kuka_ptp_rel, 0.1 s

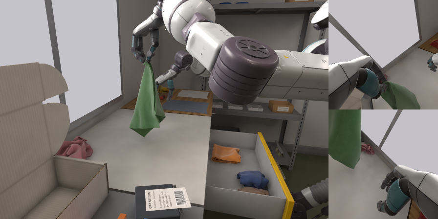R joints 103 50 -64 97 67 -67 20, 844 -228 958, 1 0 -100, 92 39 1, 39, tips 21 28 153, 30 88 155, 6 88 154. L joints 124 29 -63 89 63 -95 46, 847 61 1205, 0 0 -100, -99 11 0, 0, tips 22 -52 151, 29 -70 154, 6 -67 152. Torso joints 375. Base. Camera 574 897 1273, 22 -93 -31, -97 -23 1

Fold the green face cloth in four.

R: GRIP(39.5)
